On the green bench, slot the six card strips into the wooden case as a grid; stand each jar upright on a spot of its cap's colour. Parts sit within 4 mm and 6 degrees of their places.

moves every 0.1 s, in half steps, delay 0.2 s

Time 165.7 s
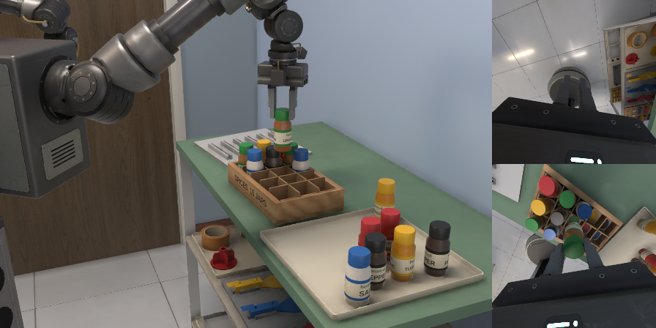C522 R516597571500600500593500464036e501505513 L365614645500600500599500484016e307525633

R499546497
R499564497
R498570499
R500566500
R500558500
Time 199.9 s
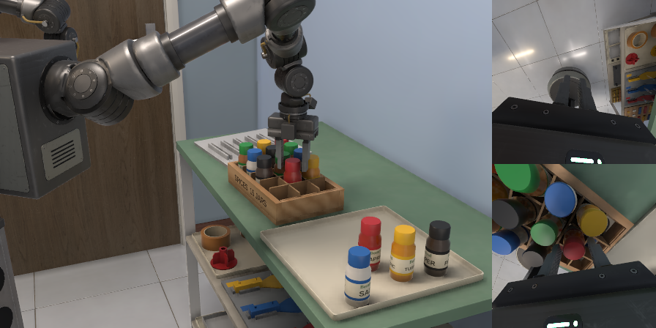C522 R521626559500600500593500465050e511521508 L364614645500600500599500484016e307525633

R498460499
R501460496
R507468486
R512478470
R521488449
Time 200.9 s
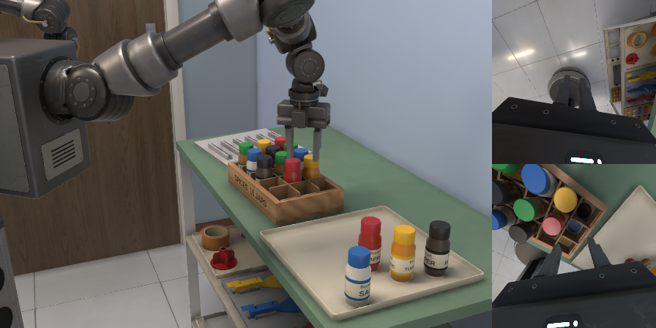C522 R527615544500600500593500465050e509518491 L365614645500600500599500484016e307525633

R544500388e477494433
R546500389
R547498387
R547500387
R544500392
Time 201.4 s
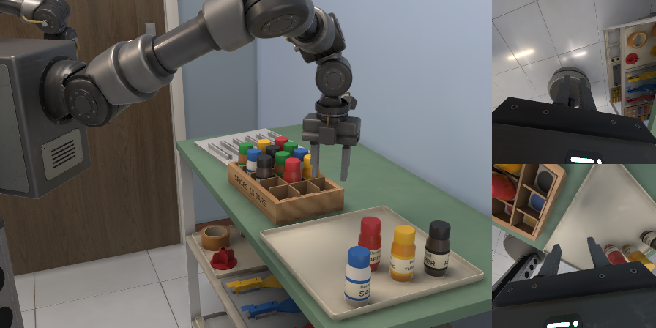C522 R539615517499600501594501465050e505519471 L364614645500600500599500484016e307525633

R542502399
R537504414
R528508432
R519512455
R512512474
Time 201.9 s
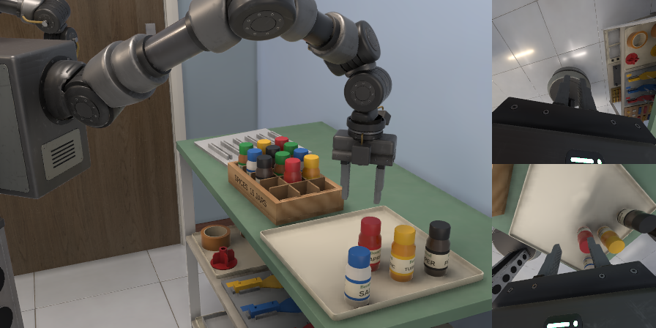C522 R550616490500600500594501465050e500518462 L364614645500600500599500484016e307525633

R506510487
R501506496
R500504500
hold
hold
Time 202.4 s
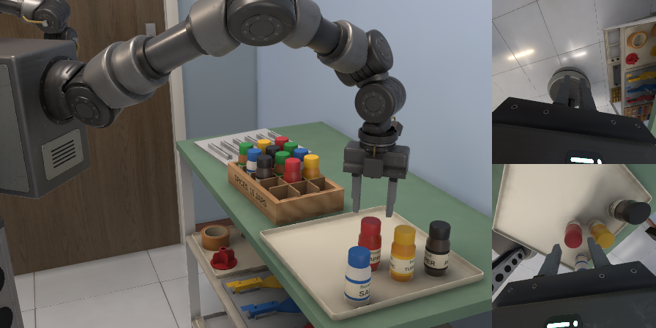C522 R553618483500600500594500465050e501519461 L365614645500600500599500484016e307525633

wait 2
R498500499
R498504499
R498514499
R499524502
R499532502
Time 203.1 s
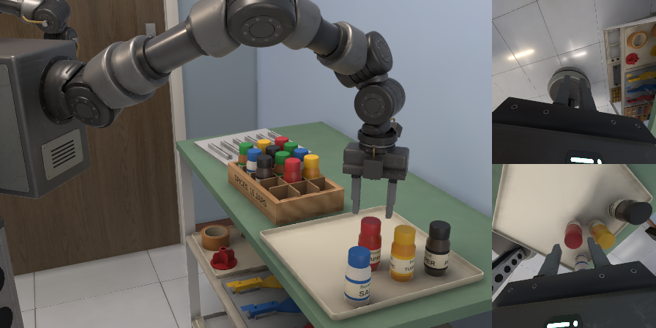C522 R553619483500600500593500465050e501520461 L364614645500600500599500484016e307525633

R500536500
R498530499
R498520499
hold
R499504502
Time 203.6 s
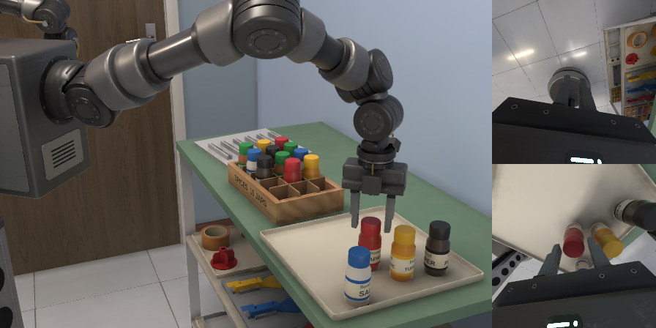C522 R553627483500600500594500465050e503524461 L365614645500600500599500484016e307525633

hold
R500500500500500500483
hold
hold
hold
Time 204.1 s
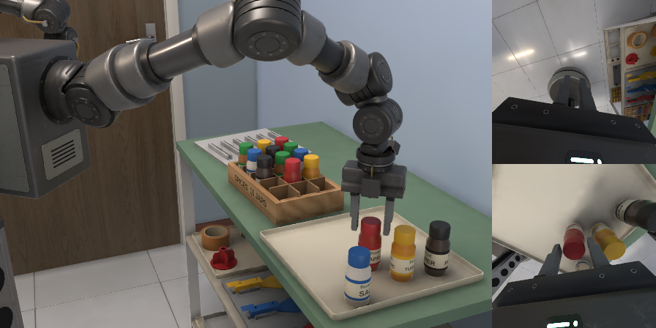C522 R553628483500600500594500465041e503525460 L365614645500600500599500484016e307525633

hold
R500498500500500500496
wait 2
R500496500
R500492500
R499478502
R496462502
R493448507
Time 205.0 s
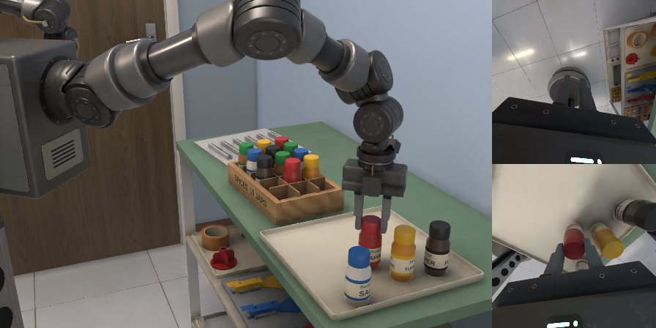C522 R553627483500600500593500465036e503525461 L365614645500600500599500484016e307525633

R488442518
R477446535
R468452553
R456462571e489470514
R446468587e494474520
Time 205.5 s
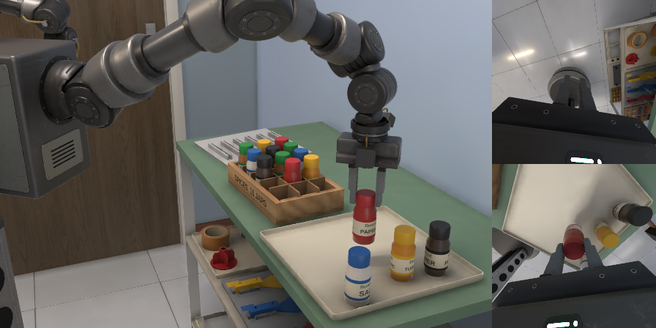C522 R549614488500600500593500464036e500517461 L365614645500600500599500484016e307525633

R441472595
R438472598
R437474600
R439474601
R439474601
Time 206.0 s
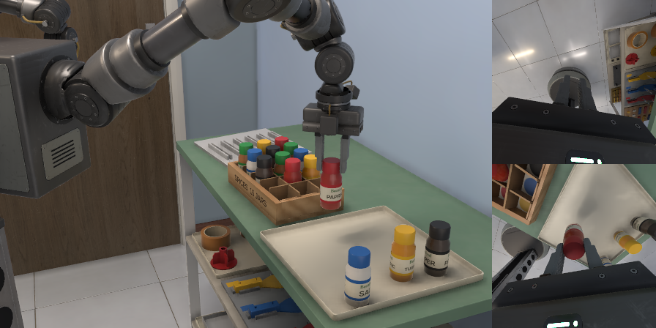C522 R535606511500600499593499464036e498512466 L364614645500600500599500484016e307525633

R437474600e507478559
R437474600e501474568
R438474598
R447478589
R453484579
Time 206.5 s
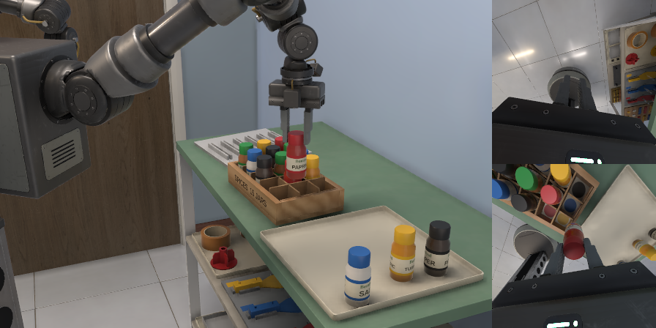C522 R521600534500600499593499465036e500507480 L365614645500600500599500484016e307525633

R463492560
R475498541
R487502523
R493504510
hold
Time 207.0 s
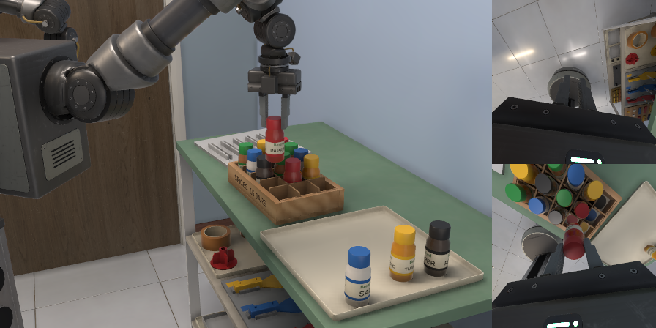C522 R510597553500600500594500465036e499502495 L364614645500600500599500484016e307525633

R499502502
hold
R500500500
hold
hold
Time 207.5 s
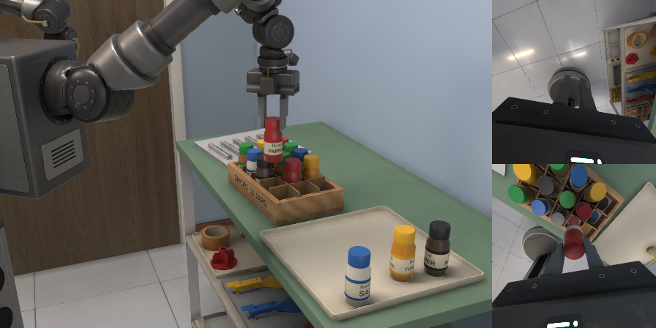C522 R509598554500600500593500465036e500503496 L365614645500600500599500484016e307525633

hold
R500504500
R500510500
R498528499
R498546499
R500564500
R500570500
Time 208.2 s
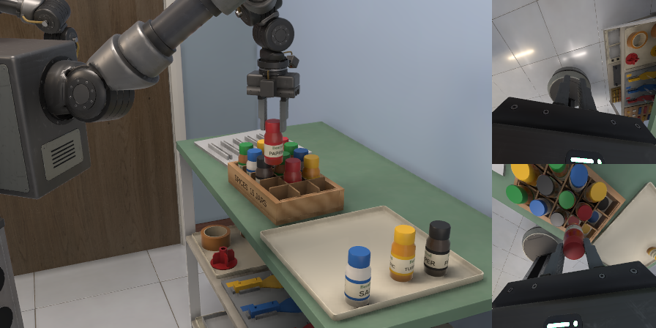C522 R510600553500600500593500464036e501504497 L364614645500600500599500484016e307525633

R500566500
R500558500
R498550499
R498544499
R500536500
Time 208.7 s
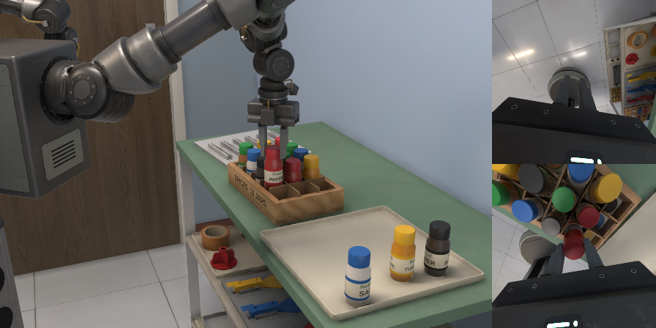C522 R510615553500600500593500464036e507513501 L365614645500600500599500484016e307525633

R500526500
R500516500
R500510500
hold
hold
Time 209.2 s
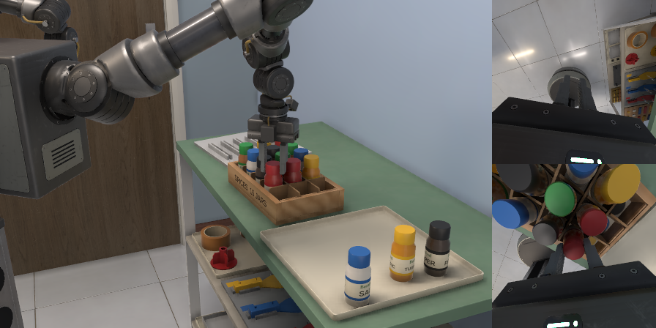C522 R510625553500600500593500464036e510518504 L365614645500600500599500484016e307525633

R500504500
hold
R500504500500500500515
hold
hold
hold
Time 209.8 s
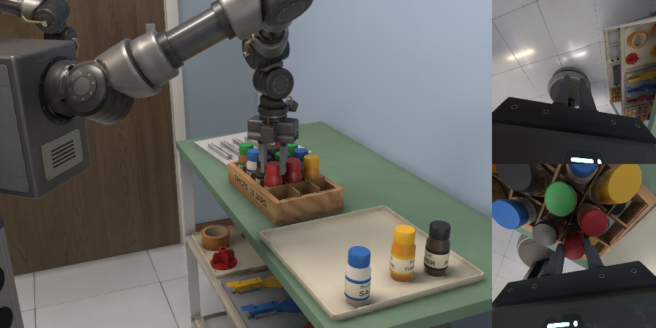C522 R509626553500600500594500465039e510518504 L364614645500600500599500484016e307525633

hold
hold
R500496500
R500492500
R500480500
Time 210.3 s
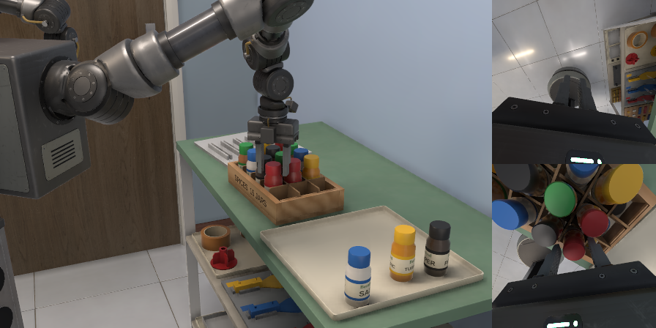C522 R509626553500600500594500465051e510518504 L364614645500600500599500484016e307525633

R499470497
R499460497
R502460497
R509466489
R520476480
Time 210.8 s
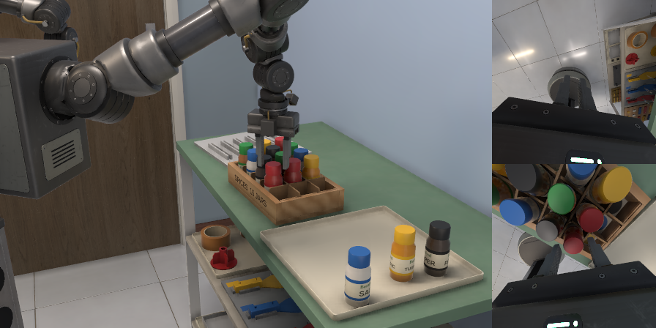C522 R510620553500600500593500465051e509515502 L365614645500600500599500484016e307525633

R537488462e497498460
R553496448
R567500434
R575500422
R582500415
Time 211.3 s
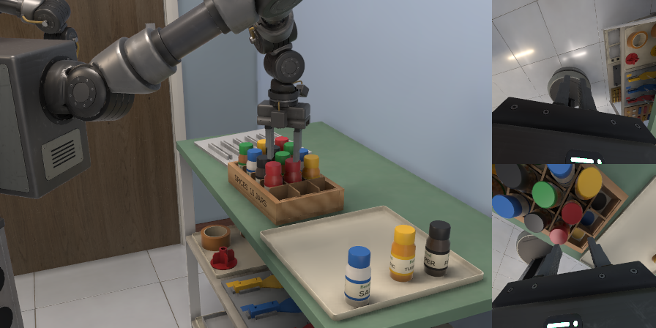C522 R517615546500600500594500465051e507513493 L364614645500600500599500484016e307525633

R585500414e492506450
R585500414e491502463
R585498414e492502471
R585500414e497504479
R585500414e500506488
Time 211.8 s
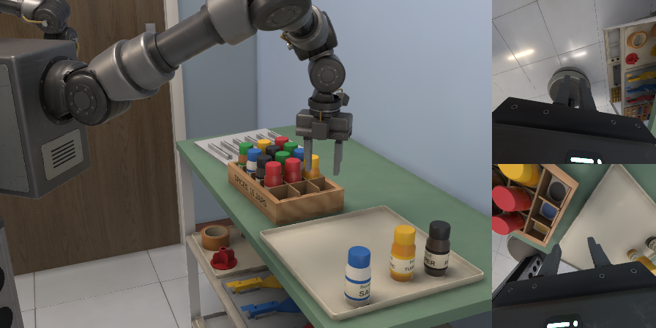C522 R535615527499600500594501465051e506517479 L365614645500600500599500484016e307525633

R586500413e505510496
R585500414e509516504
R585500414e514520511
R583500416
R582500418
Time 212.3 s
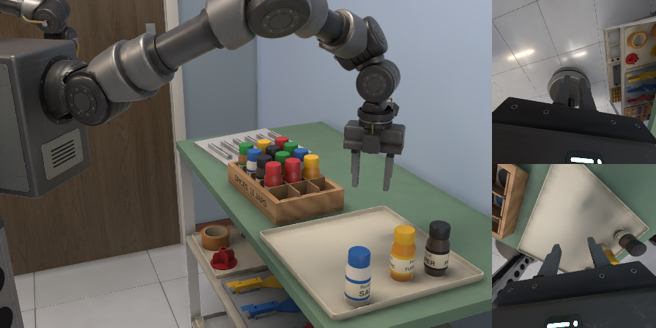C522 R559615503499600500594501465051e507519476 L365614645500600500599500484016e307525633

R575504422
R564506434
R550510449
R535512465
R522512481
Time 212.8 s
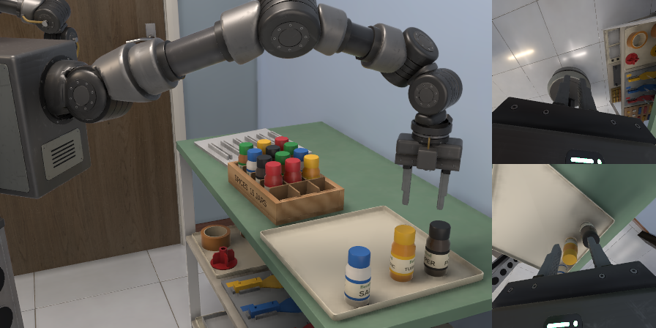C522 R578616483499600500594501465051e513529482 L365614645500600500599500484016e307525633

R510510492
R504506498
hold
hold
hold
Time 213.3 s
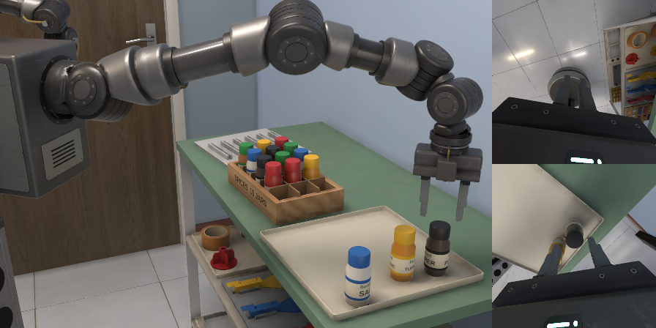C522 R584618478500600500594500465051e516536485 L365614645500600500599500484016e307525633

R498502499
R498506499
R498514499
R501524498
R501532498
R501536498
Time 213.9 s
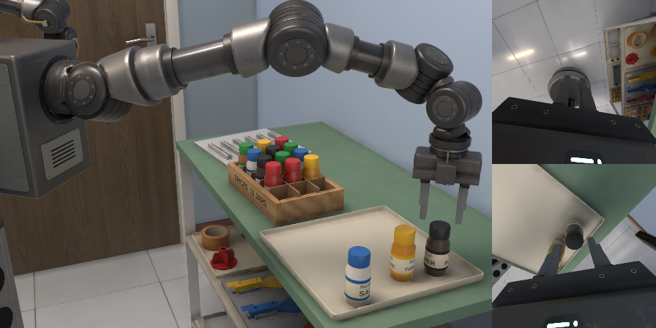C522 R583621478500600500594500465051e516537485 L364614645500600500599500484016e307525633

R500530500
R498520499
R500508500
hold
hold
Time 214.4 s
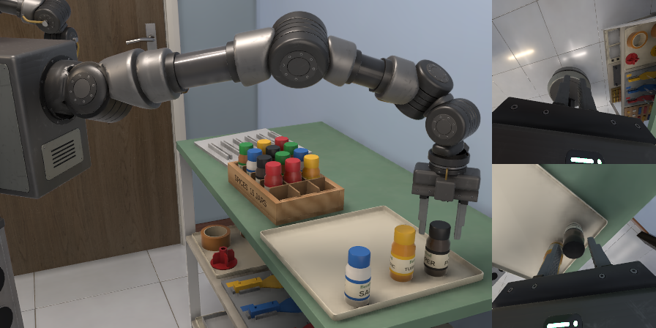C522 R584628478500600500594500465051e517541484 L365614645500600500599500484016e307525633

R500500500500500500482
hold
hold
hold
hold
R498498499500500500495
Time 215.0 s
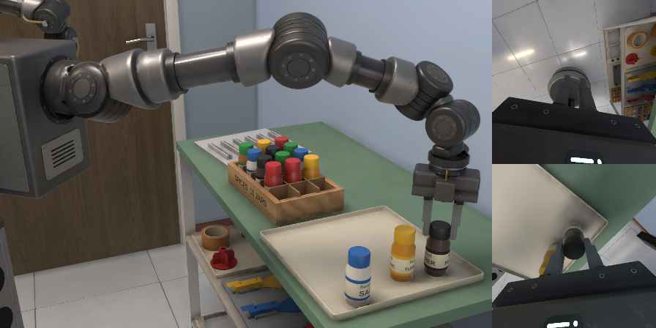C522 R584628478500600500594500465036e517542484 L365614645500600500599500484016e307525633

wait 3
R500496500
R500490500
R500476500
R499462502
R495450508
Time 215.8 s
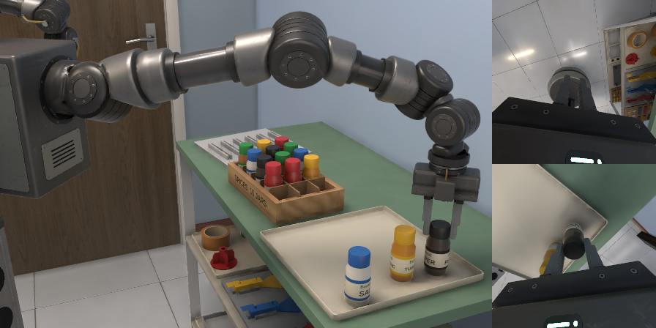C522 R584627478500600500594500465036e517541484 L365614645500600500599500484016e307525633

R487444520
R476444537
R465450554
R455460573
R447470585
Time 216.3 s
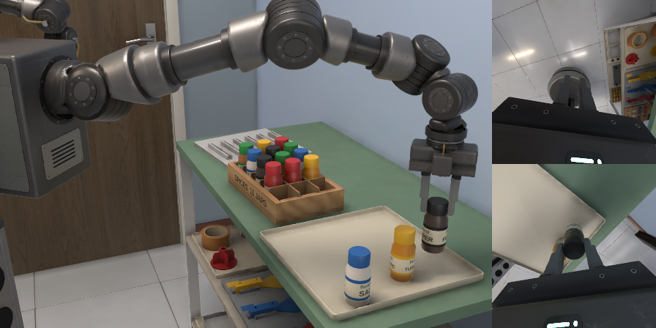C522 R581616481500600500594500465036e514532484 L365614645500600500599500484016e307525633

R442474596e476450501
R440474599e478454507
R438474603e480460513
R439474601e485468516
R439474601e487472523
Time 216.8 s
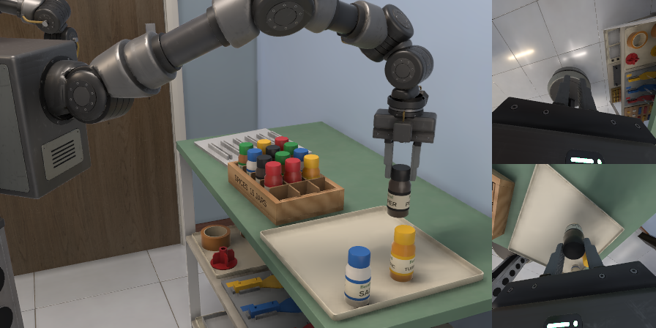C522 R568607503500600499594499465036e508518484 L365614645500600500599500484016e307525633

R440474599e489474528
R439476601e490476534
R440476599e489478538
R442476596e489478543
R445480588
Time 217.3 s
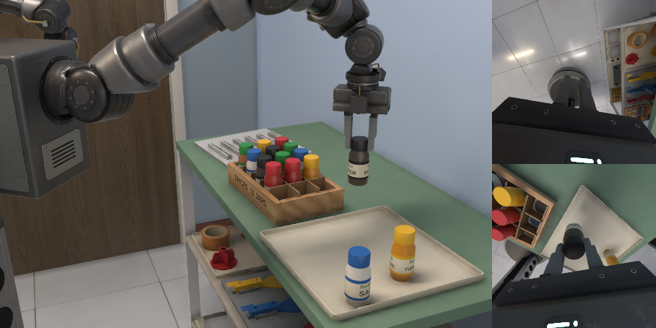C522 R553601529500600499594500465036e505510491 L365614645500600500599500484016e307525633

R455486573
R467494555
R479500536
R488504518
R496504507
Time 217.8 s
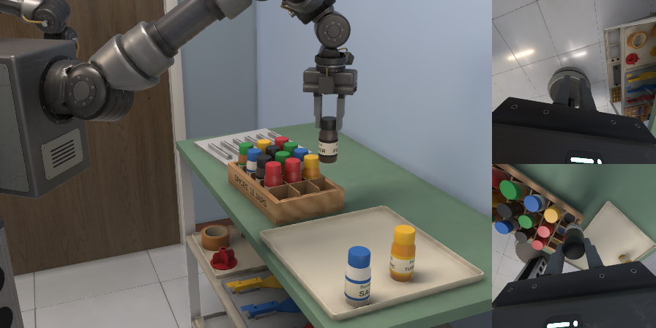C522 R540597549500600499594500465036e503506501 L364614645500600500599500484016e307525633

R499504502
hold
hold
hold
R500504500
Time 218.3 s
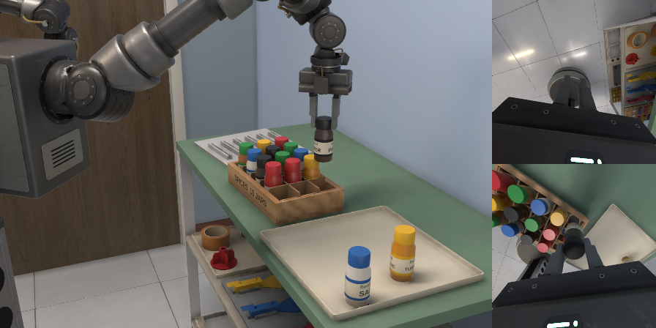C522 R539598552500600500594500465036e503507503 L365614645500600500599500484016e307525633

R500510500
R498528499
R498546499
R500562500
R501570498
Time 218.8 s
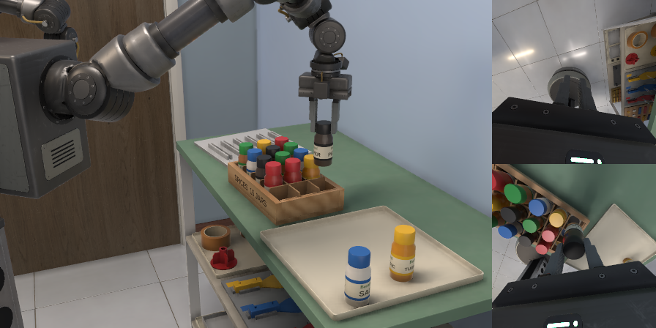C522 R538602552500600499594500465036e504508503 L364614645500600500599500484016e307525633

R498568499
R498560499
R500550500
R500544500
R500536500
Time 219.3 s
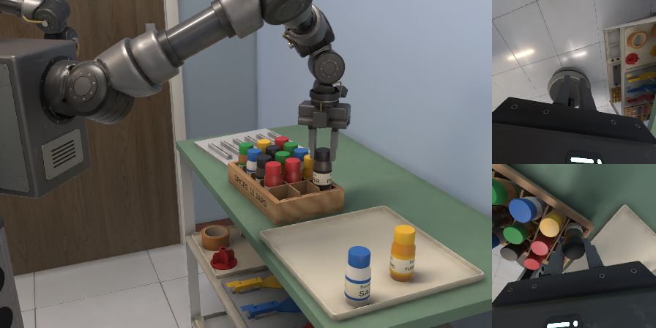C522 R538618552500600500594500465036e510517504 L365614645500600500599500484016e307525633

R500528500
R500516500
R498510499
hold
R500504500
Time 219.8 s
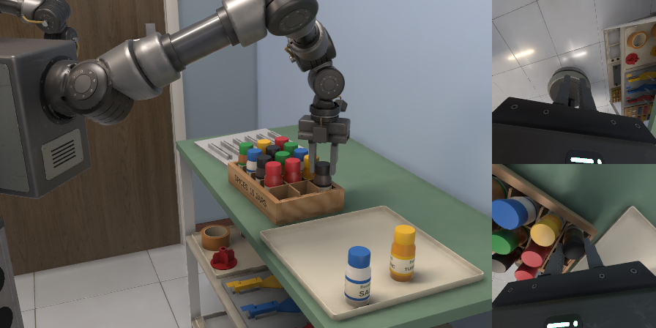C522 R539626552500600500593500465036e512522505 L365614645500600500599500484016e307525633

hold
hold
R500504500500500500514
hold
hold
hold
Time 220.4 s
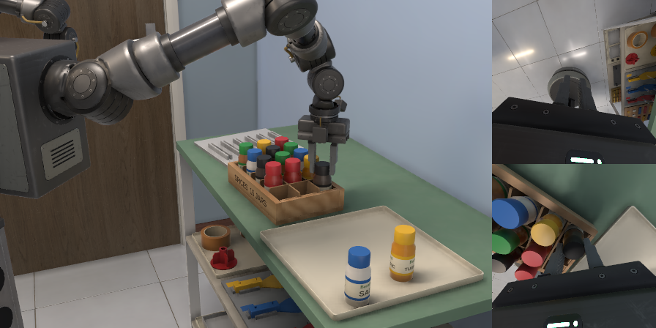C522 R538626552500600500594500465036e512522505 L364614645500600500599500484016e307525633

hold
hold
R500496500
R500492500
R500480500
